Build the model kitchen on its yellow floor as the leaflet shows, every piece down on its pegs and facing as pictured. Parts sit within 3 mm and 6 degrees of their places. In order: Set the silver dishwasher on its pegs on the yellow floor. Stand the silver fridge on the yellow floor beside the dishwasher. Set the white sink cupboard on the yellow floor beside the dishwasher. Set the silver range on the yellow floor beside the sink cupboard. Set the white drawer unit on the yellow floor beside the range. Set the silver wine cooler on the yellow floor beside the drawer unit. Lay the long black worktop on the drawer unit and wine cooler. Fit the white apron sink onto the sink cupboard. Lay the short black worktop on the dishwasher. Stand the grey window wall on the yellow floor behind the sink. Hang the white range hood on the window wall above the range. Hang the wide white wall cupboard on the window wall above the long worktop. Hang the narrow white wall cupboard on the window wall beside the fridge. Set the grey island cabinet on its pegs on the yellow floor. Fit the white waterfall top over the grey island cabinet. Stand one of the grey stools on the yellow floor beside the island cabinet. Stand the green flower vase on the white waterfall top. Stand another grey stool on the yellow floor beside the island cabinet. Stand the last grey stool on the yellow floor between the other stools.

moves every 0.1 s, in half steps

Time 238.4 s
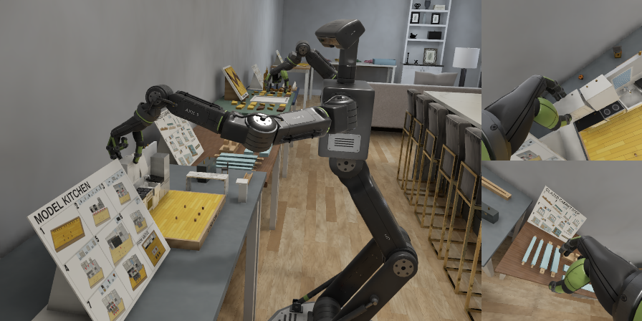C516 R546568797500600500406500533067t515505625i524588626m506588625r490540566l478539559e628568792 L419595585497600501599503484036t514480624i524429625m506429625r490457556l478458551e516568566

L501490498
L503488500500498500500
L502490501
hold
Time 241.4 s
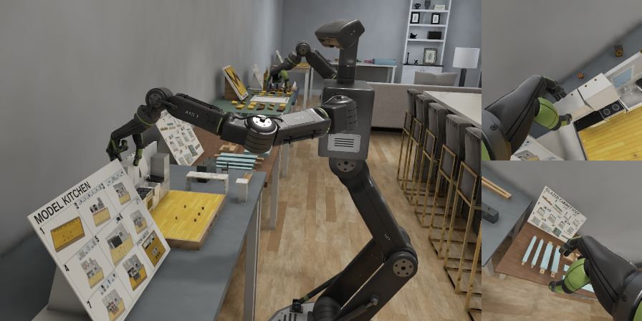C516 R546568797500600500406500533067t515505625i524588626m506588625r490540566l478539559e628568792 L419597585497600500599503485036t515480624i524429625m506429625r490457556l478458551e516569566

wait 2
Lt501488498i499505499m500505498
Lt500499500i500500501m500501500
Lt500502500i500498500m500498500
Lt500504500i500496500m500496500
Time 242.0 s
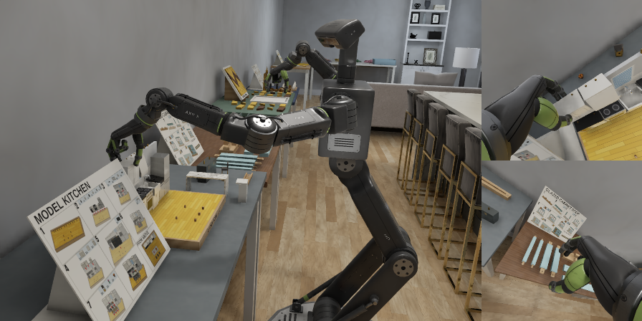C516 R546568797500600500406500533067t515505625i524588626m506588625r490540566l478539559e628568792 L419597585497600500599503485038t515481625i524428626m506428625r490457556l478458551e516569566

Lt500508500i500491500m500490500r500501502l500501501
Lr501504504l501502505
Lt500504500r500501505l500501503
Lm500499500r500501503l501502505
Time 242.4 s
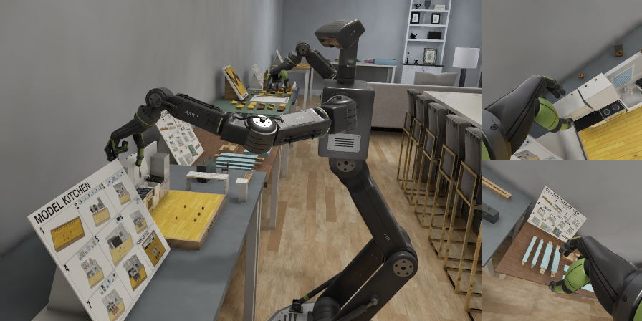C516 R546568797500600500406500533067t515505625i524588626m506588625r490540566l478539559e628568792 L419597585497600500599503485055t515489625i524419626m506418625r490460559l478460554e516569566

Lt500499500r500499505l501501504
hold
hold
L501494498t500501500i500499500m500499500r500500502l500500502e501490498
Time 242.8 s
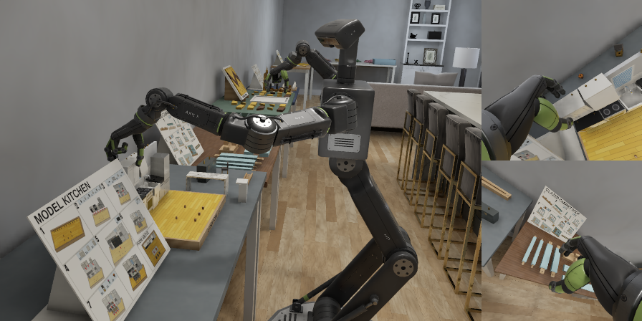C516 R546568797500600500406500533067t515505625i524588626m506588625r490540566l478539559e628568792 L419597585497600500599503485054t515488625i524419626m506419625r490459564l479461558e516569566

L501486498
L502470497r500501501
L504456501r500501501
L508444506
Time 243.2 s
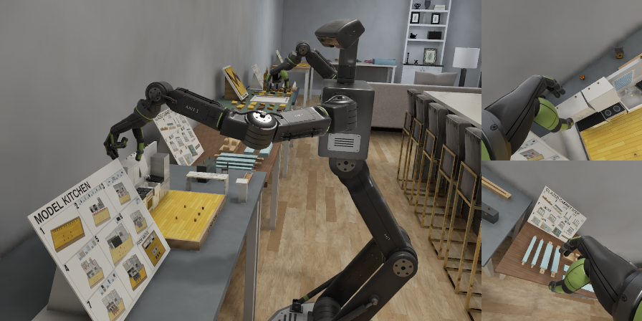C516 R546568797500600500406500533067t515505625i524588626m506588625r490540566l478539559e628568792 L419591585497600500599503485056t514489625i524418626m506418625r490460566l479461560e516566566

L518442513
L537458528
L555484543502498501500
L574512559
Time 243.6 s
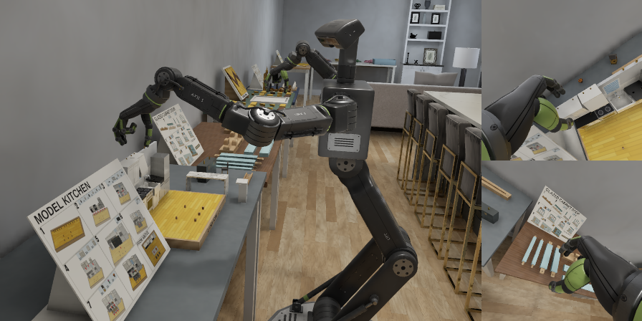C516 R546568798500600500406500533067t515505625i524588626m506588625r490540566l478539559e628568792 L426583592496600500599504486056t515489625i524418626m506418625r490460566l479461560e518564563

L587530568
L592540574
L593544577501498498500e525516474
L594544578
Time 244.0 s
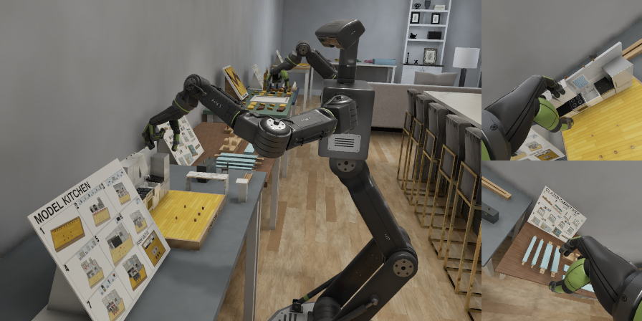C516 R546568797500600500406500533067t515505625i524588626m506588625r490540566l478539559e628568792 L446591608496600500599504487056t515489625i524418626m506418625r490460566l479461560e525569555

L594544578
L593544577
L593542577
L594542578
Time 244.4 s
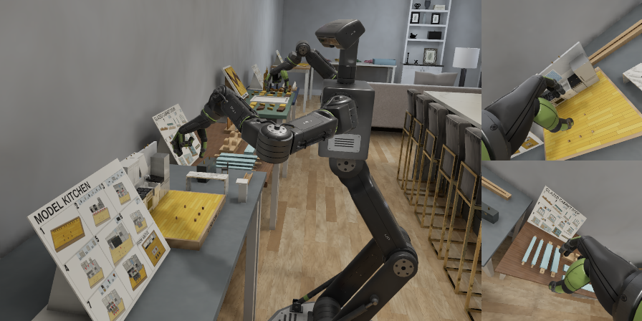C516 R546568798500600500406500533067t515505625i524588626m506588625r490540566l478539559e628568792 L463600623496600500599504487056t515489625i524418626m506418625r490460566l479461560e526574555

L593542577500498500500
L593542577
L592540574e466528552
L591542573e463530564
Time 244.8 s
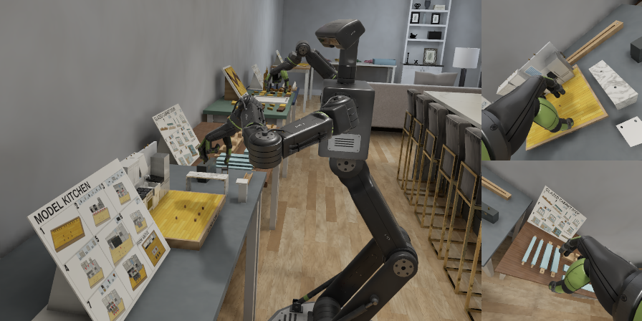C516 R546568798500600500406500533067t515505625i524588626m506588625r490540566l478539559e628568792 L484609640495600500599505488056t515489625i524418626m506418625r490460566l479461560e520580564

L588542573501500498500e462538579
L581544566e470544579
L570544556e475532575
L550538537e481510552
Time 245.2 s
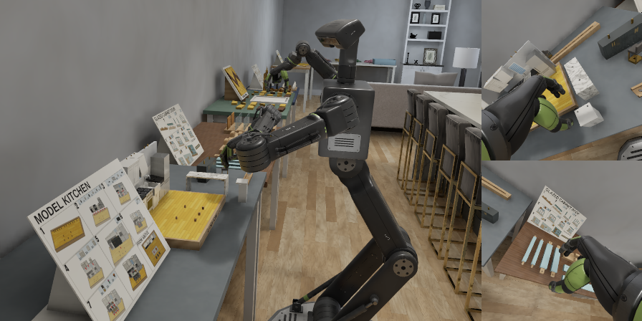C516 R546569798500600500406500533067t515505625i524588626m506588625r490540566l478539559e628568792 L503620657496600501599504488056t515489625i524418626m506418625r490460566l479461560e513588580

L531530522500498500500e489506534
L514520508
L504512501
hold
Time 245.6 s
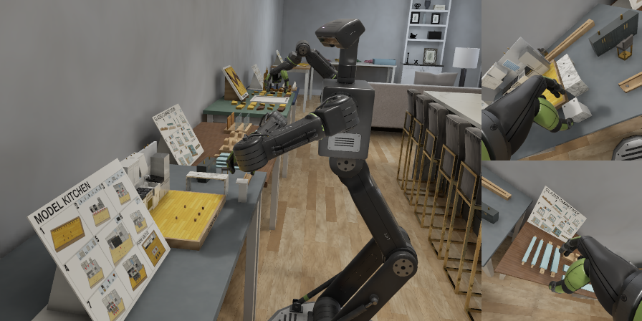C516 R546568798500600500406500533067t515505625i524588626m506588625r490540566l478539559e628568792 L508626660496600500599504489056t515489625i524418626m506418625r490460566l479461560e512589584

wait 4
L500498497
hold
hold
hold
L501506496500502500500t500495500i500504500m500505500
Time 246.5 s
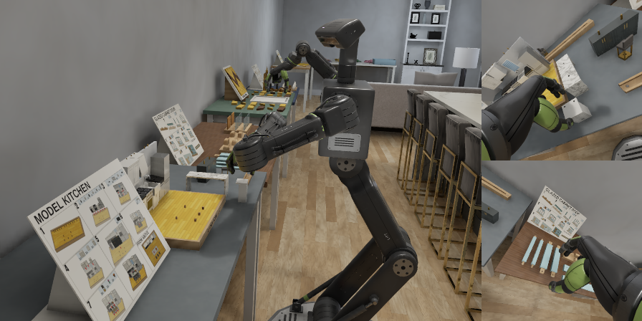C516 R546568798500600500406500533067t515505625i524588626m506588625r490540566l478539559e628568792 L507626660496600500599504489056t515489625i524418626m506418625r490460566l479461560e512589584

L499516494
L498528496i500505500m500505500
L498536496500502500500t500496500i500505500m500505500
L500532497t500496500i500506500m500505500
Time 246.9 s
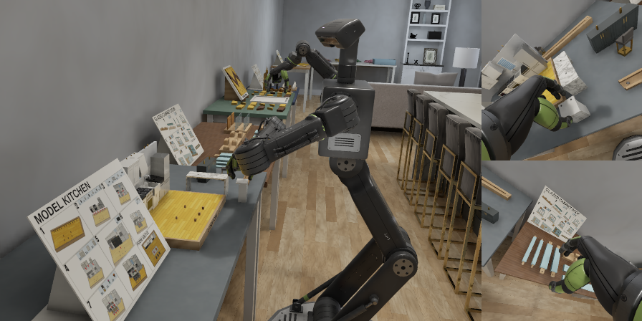C516 R546568798500600500406500533067t515505625i524588626m506588625r490540566l478539559e628568792 L507631660496600500599504488045t515484625i524423626m506424625r490460566l479461560e514592582

L500520497t500496500i500506500m500505500
Lt500496500i500506500m500505500
L501502498t500500499i500507500m500505500
Lt501496499i500503499m500502499
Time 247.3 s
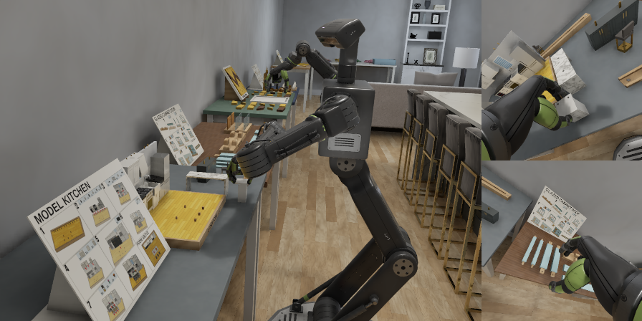C516 R546568798500600500406500533067t515505625i524588626m506588625r490540566l478539559e628568792 L506634660496600500599504488039t515483625i524429626m506429626r490460566l479461560e514593582

Lt501486497i499506498m500504498r500500498l500500498
Lt502477495i499508497m500507497r500500497
Lt502476495i499510497m500509497l501500497
Li499512497m500510497r500500497
